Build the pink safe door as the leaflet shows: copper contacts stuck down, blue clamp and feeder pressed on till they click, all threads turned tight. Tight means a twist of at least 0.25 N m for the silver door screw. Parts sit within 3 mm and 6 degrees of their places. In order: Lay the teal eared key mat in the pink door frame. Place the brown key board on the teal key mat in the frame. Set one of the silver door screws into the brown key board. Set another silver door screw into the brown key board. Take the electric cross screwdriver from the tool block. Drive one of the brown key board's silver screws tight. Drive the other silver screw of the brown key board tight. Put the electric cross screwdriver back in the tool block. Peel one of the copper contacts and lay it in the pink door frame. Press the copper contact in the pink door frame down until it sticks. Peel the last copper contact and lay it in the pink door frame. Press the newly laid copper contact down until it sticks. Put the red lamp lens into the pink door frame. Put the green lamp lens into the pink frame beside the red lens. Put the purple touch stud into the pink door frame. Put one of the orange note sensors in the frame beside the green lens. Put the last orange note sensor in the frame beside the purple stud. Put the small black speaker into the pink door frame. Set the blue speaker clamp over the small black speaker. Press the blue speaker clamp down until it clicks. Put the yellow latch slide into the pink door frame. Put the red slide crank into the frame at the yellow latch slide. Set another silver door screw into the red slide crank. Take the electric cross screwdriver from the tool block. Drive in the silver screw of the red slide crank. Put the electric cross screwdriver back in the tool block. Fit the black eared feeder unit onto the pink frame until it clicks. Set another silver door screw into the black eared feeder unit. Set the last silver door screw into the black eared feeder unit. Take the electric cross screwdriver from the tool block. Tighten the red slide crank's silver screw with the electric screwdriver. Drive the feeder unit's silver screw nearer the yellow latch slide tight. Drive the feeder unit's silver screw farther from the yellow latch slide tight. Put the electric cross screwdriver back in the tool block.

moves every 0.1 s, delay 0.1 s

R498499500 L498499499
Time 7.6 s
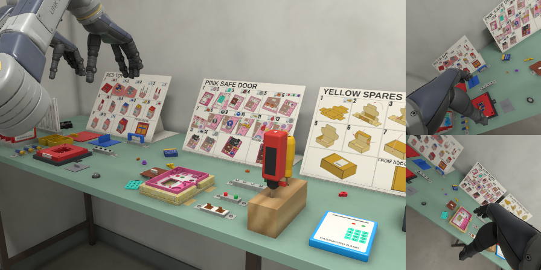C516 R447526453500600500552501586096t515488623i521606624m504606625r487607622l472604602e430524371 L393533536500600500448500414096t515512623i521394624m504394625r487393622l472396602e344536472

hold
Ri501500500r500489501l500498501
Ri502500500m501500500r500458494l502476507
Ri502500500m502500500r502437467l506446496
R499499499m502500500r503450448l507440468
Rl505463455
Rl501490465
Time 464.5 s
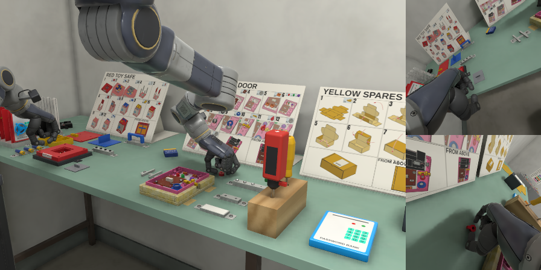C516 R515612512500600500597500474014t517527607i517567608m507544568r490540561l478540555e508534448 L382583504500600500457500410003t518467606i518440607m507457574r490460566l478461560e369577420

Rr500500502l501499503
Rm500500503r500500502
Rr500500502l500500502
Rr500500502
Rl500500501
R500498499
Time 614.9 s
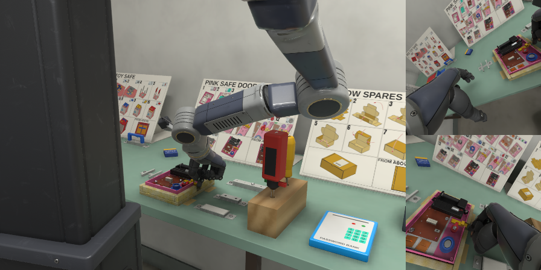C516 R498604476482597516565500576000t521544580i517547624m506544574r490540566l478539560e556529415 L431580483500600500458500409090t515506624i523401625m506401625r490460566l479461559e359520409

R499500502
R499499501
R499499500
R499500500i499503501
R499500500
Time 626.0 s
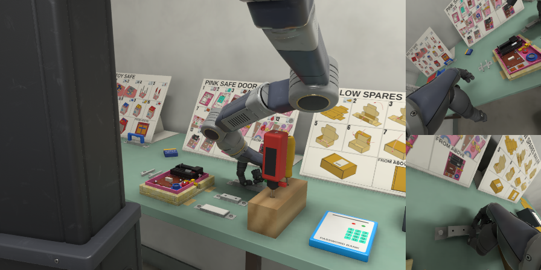C516 R537610486506600502592493539000t518535605i519555608m506544571r490541563l479540557e554527418 L430580483500600500458500409090t515506624i523401625m506401625r490460566l479461559e359520409

L493499501
R501500499e499497503 L487499503e493488500
L481499504
R501499499 L476499505
R501497499t500501500i500499499m500500499r500500499 L473500506
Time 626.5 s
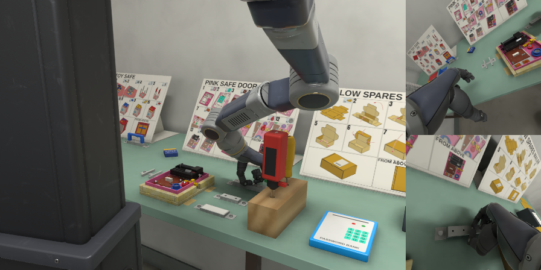C516 R537610486506600502592493539000t517535606i519555608m506544571r490541563l479540557e554527419 L422580485500600500458500409090t515506624i523401625m506401625r490460566l479461559e355514408

R501495499 L474500506
R500492499i500498500 L478499505
R500487499 L484499503
R500478499 L491499501
R498471500500499500500t500502499
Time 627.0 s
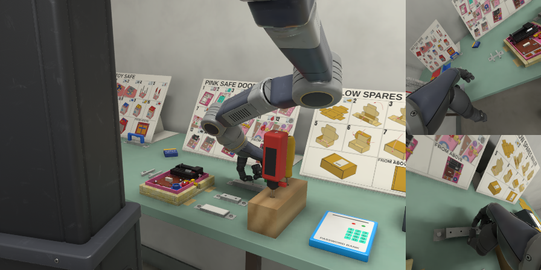C516 R537603486506600502592493539000t518535606i519554608m506544570r490541562l479540557e557525418 L411580488500600500458500409090t515506624i523401625m506401625r490460566l479461559e352507406

R490470502499497500500i500498499e504487508 L500499499
R481474505498494500500
R474483508497492499500
R469492509497492499500
R466497509498492499500
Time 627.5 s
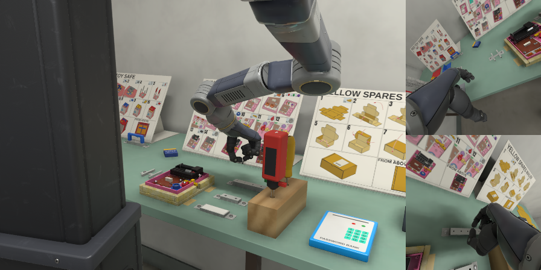C516 R526592489507600499587494549000t517535606i519554608m506543570r490541562l479540557e554520424 L411580488500600500458500409090t515506624i523401625m506401625r490460566l479461559e352507406

R466499509498492500500e474495516
R466500509498492500500e473494515
R466500509498492499500e470496513
R466500509498492499500e469497511
R466500510499492500500e469496510
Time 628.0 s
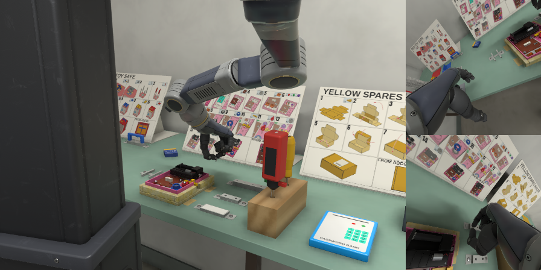C516 R507593495509600496579495562000t517535606i519554608m506543570r490541562l479540557e538518432 L411580488500600500458500409090t515506624i523401625m506401625r490460566l479461559e352507406

R466500509499492500500
R466500509498492499500
R466500509498492499500
R466500509498492499500
R468502508498492499500
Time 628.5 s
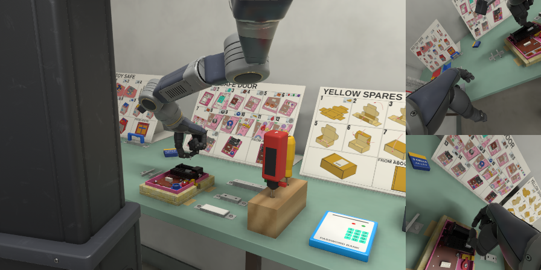C516 R488593501512599493568497573000t517535606i519554608m506543570r490541562l479540557e519516434 L411580488500600500458500409090t515506624i523401625m506401625r490460566l479461559e352507406

R471504507499493500500
R482509504500496500500
R493514501500498500500
R499514499
R501510499
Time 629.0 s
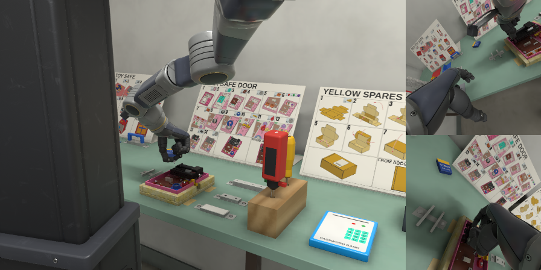C516 R479599503512599492563498578000t517535606i519554608m506543570r490541562l479540557e504516432 L411580488500600500458500409090t515506624i523401625m506401625r490460566l479461559e352507406

R502505499
hold
R501500498
hold
hold
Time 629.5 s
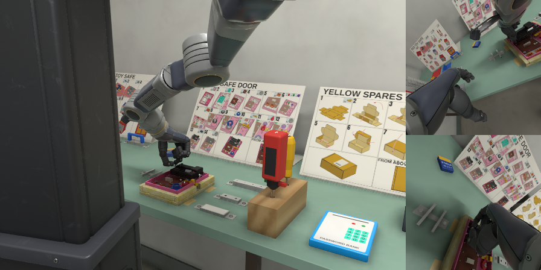C516 R479601503512599493563498578000t517535606i519554608m506543570r490541562l479540557e503517431 L411580488500600500458500409090t515506624i523401625m506401625r490460566l479461559e352507406

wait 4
R501498498
hold
hold
hold
R501500497
R501502497
R501503497
